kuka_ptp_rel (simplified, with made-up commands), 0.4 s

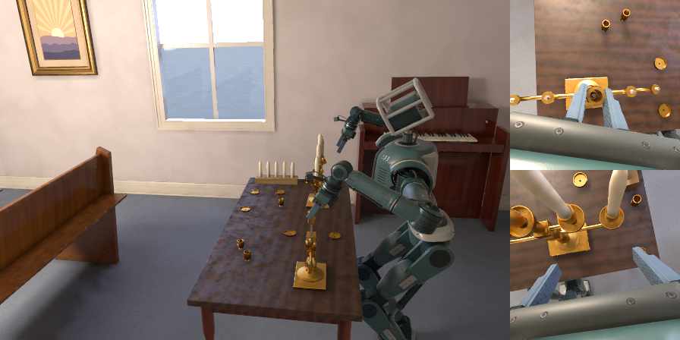R joints 74 109 -43 133 -76 87 29, 308 -397 281, 41 0 -91, 1 -100 0, 110. L joints 93 93 -69 114 -84 83 8, 415 424 274, 48 -13 -87, -25 -97 0, 24. Torso joints 294. Base. Camera 358 1755 930, 18 -92 -34, -98 -18 -3

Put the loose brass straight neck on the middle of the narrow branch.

L: PTP_REL {A1 -0.60, A2 0.38, A3 -0.51, A4 0.46, A5 -0.30, A6 -1.08, A7 0.01}
L: GRIP(0.1)
